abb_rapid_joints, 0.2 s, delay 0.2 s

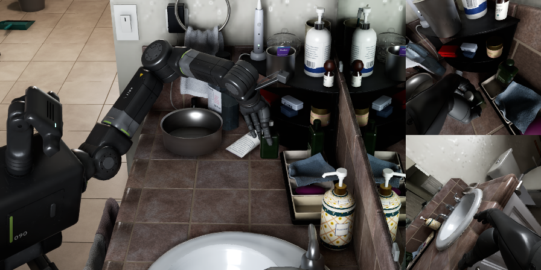R joints 42 42 1 144 -113 65 -81, 459 -107 56, 10 98 -16, 98 -12 -13, 96, tips 15 -12 123, 21 106 124, 4 106 125, -13 107 122, -28 104 102. L joints 34 128 -5 96 99 -101 135, 398 588 110, 37 3 -93, 63 -75 22, 29, tips 15 -24 124, 21 -69 126, 4 -68 125, -13 -66 122, -27 -65 110. Torso joints 79. Camera 1418 -524 1002, -66 56 -51, 66 75 -3
T_ROB_R: MoveAbsJ [42.5,41.6,1.0,144.0,-112.7,64.6,-80.9], vmax, fine, tool0;
T_ROB_R: g_MoveTo 96.0;
T_ROB_R: Set_thumb [15.0,-12.0,123.1];
T_ROB_R: Set_index [21.1,105.6,124.2];
T_ROB_R: Set_middle [4.0,106.3,125.3];
T_ROB_R: Set_ring [-12.5,106.7,121.6];
T_ROB_R: Set_little [-28.1,104.4,102.2];
T_ROB_L: MoveAbsJ [34.4,127.6,-5.2,95.9,98.6,-100.8,134.9], vmax, fine, tool0;
T_ROB_L: g_MoveTo 29.3;
T_ROB_L: Set_thumb [14.6,-24.0,124.4];
T_ROB_L: Set_index [21.0,-68.7,125.9];
T_ROB_L: Set_middle [3.9,-68.1,124.9];
T_ROB_L: Set_ring [-12.6,-66.4,121.6];
T_ROB_L: Set_little [-27.5,-65.2,109.5];
Set_torso [79.4];

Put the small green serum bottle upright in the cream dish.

T_ROB_L: MoveAbsJ [31.2,127.7,-4.4,92.4,97.8,-100.4,132.7], vmax, fine, tool0;
T_ROB_L: g_MoveTo 14.5;
T_ROB_L: Set_thumb [14.6,-43.0,119.4];
T_ROB_L: Set_index [20.6,-56.0,122.7];
T_ROB_L: Set_middle [4.1,-63.7,123.1];
T_ROB_L: Set_ring [-12.3,-63.0,120.5];
T_ROB_L: Set_little [-27.4,-65.1,109.5];
